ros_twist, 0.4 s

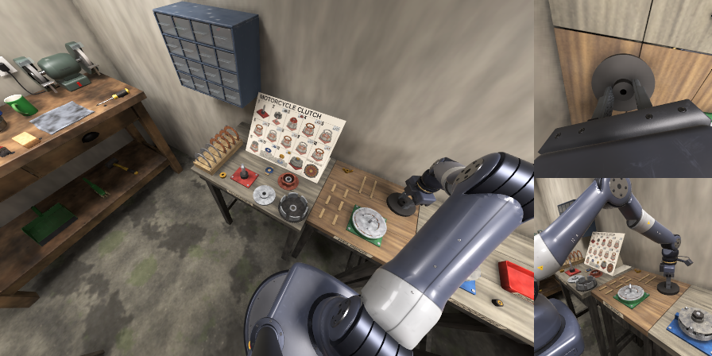R 625 -117 28, 0 0 -100, -89 -45 0, 36. Base. Camera 3 192 715, 49 31 -81, 53 -85 0

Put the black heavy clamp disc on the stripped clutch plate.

twist: {linear: {x: -0.008, y: 0.006, z: 0.063}, angular: {x: 0.00, y: 0.00, z: 0.00}}
gripper: {position: 0.024}
cmd_vel: {linear: {x: 0.000, y: 0.000}, angular: {z: 0.000}}
